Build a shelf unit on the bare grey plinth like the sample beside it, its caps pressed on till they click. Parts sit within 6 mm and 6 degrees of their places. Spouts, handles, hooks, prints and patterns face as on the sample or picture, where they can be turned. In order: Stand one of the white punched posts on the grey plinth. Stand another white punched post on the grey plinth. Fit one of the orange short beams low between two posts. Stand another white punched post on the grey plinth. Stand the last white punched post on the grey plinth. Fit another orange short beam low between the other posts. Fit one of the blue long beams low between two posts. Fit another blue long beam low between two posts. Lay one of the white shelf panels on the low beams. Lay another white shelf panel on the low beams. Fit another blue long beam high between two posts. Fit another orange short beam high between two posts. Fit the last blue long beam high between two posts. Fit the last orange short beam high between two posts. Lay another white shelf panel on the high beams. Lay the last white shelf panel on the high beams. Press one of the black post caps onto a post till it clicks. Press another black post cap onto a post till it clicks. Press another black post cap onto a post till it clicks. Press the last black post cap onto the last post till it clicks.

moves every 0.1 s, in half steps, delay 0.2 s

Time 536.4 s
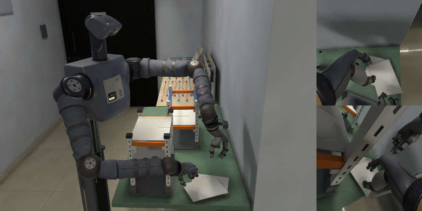C521 R525710534518597519565474572040t515520624i524574625m506574625r490540566l479539560e428654485 L561690545476595481414470458040t515481624i524426625m507425625r490460566l479461560e541600615

R501510504 L514590502505518493500e485548472
L506570499503514493500
L502546500503508495500
R498498500 L500526502
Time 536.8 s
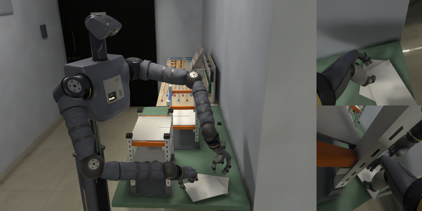C521 R525714536518597519565474572040t515520624i524574625m506574625r490540566l479539560e429655487 L564708545477597488409474469040t515481624i524426625m507425625r490460566l479461560e538611609

L500512500
hold
hold
R500506500 L500506498
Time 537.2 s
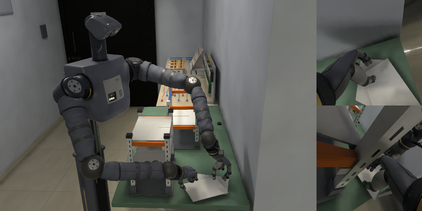C521 R524714536518597519565474572040t515520624i524574625m506574625r490540566l479539560e428655487 L564713545478597490407476471040t515481624i524426625m507425625r490460566l479461560e537614608

R500514500500498502500 L500514498498498500500
R500522500 L498524498
R500528498 L498528500
R500524500 L498524500
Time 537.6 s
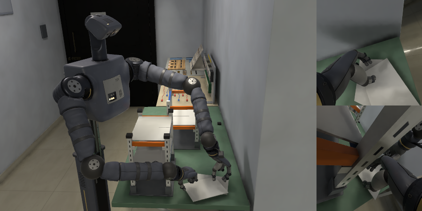C521 R524716536517597520564474572040t515520624i524574625m506574625r490540566l479539560e429656489 L564716545478597489408476470040t515481624i524426625m507425625r490460566l479461560e536616607

R500516502 L498514498
R504508501 L495508497
R506504501 L491504497
R509502503 L491502497
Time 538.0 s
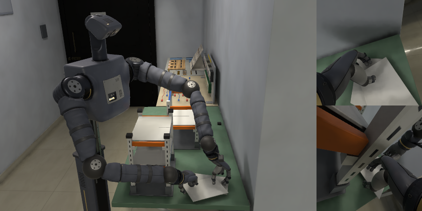C521 R525720536517597520564474572040t515520624i524574625m506574625r490540566l479539560e430657491 L564720545478597489408476470040t515481624i524426625m507425625r490460566l479461560e534619606

R509500503 L491500497
R509498503 L491500497
R506498501500500498500
R502498502501500494500 L496498499499500506500m500501501
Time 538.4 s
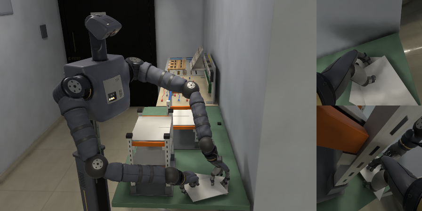C521 R526721536516597519564475572041t516519624i524574625m506574625r490540566l479539560e431657492 L562720544478597489408476470041t515481624i524425625m507425625r490460566l479461560e534619605

R500498500502500489500 L498498500496500511500i500502500m500502501
R498496498504500487500t498504500 L500496500494500515500i500503500
R496494501506500485500 L502496500495500517500m499504499
R496492501507500483500t497505499 L502494502495500517500i500504500m499504499e503496508
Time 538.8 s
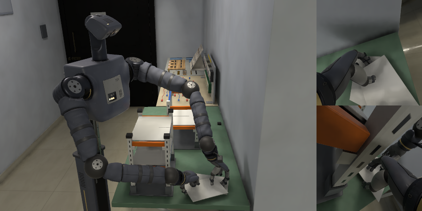C521 R527720536521596521563471572043t516516625i524574625m506574625r490540566l479539560e429659492 L562720544474596487409471470042t515481624i524424625m507424626r490460566l479461560e535619607

R496492501507500481500t497506499 L502492502495502517500
R498488498505500481500t497507499 L502486500493500517500m500504499
R498484498505500483500 L502484500495500517500i499504499
R500486500t497507499 L500488500496500511500m500504499
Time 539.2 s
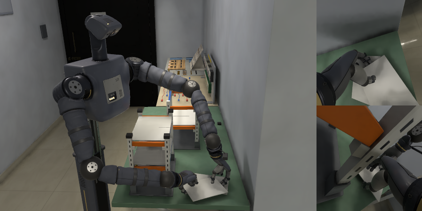C521 R526719536533591525559460570043t516516624i524574625m506574625r490540566l479539560e423662494 L562718545462591484413459472042t515481624i524424626m506424626r490460566l479461560e536619609

R500494500501500496500t497508499 Lm500504499
hold
Rt497508499 Li500504500
hold
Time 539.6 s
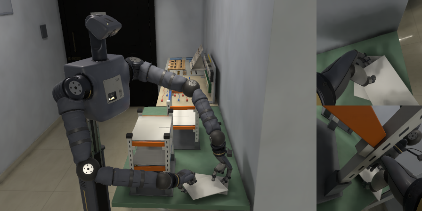C521 R526717536538589526556455569042t515518624i524574625m506574625r490540566l479539560e421663494 L563716545457588482416453473041t515481624i523425625m506425625r490460566l479461560e536619610

R502496502t498508499
R502494502 L496496499m500504499
R504488501t498508499 L495492497
R504480501 L495484497
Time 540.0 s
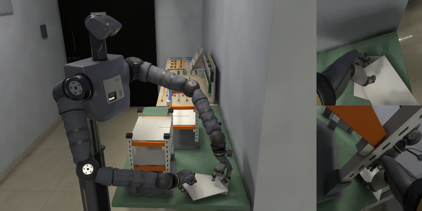C521 R526717536538589526557455569041t515518624i524574625m506574625r490540566l479539560e421663494 L563716545457588482416453473041t515481624i524425626m506425625r490460566l479461560e536619611

R504470501 L495472497
R504454499500498498500t497508499e502482473 L495456497i499504499
R504438499500496498500 L496442499500498502500m500504500
R506424497500494500500 L494426501500494502500
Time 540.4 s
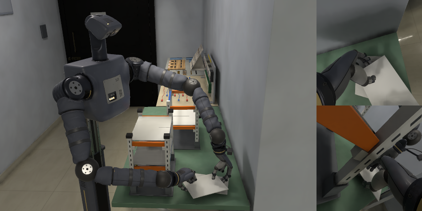C521 R526713536538589526556455569041t515519624i524574625m506574625r490540566l479539560e421660491 L563712545457588482416453473041t515481624i524425626m506425625r490460566l479461560e538615613

R508414497500492500500 L495416505500492502500e516444524
R508406499502490498500 L495410507498492502500
R508404501502490498500 L495408507498494502500m500505499
R506404501500492500500 L495408505500494502500
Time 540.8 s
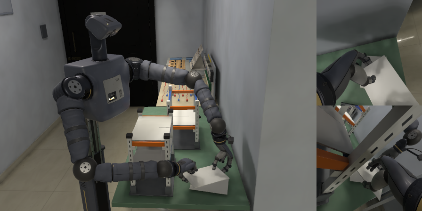C521 R527696535537589528553456572040t515519625i524574625m506574625r490540566l479539560e422654483 L563696546458588480417453469041t515481624i523425625m506425626r490460566l479461560e541604618

R507406503500494500500e519462469 L495406505500494502500e506448523
R505406505e520462471 L493408507500496502500i500505499e504446524
R501408508502496498500e516464475 L491410508498498502500m500505498e502452524
R498416511502496498500e515468481 L489418508498498502500e500458524
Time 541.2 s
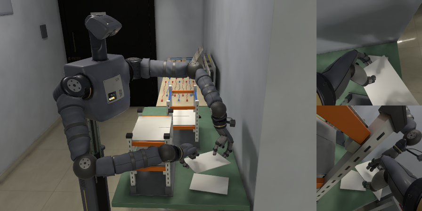C521 R527677535535589529550456575040t515519625i524574625m506574625r490540566l479539560e426646477 L563676547459589478419454465041t515481624i523425625m506425626r490460566l479461560e542593624

R496424513e514472486 L487426508i500504500
R496432513 L485434508
R494436513 L485438508500502502500
R492440515500502500500 L485442508500504502500
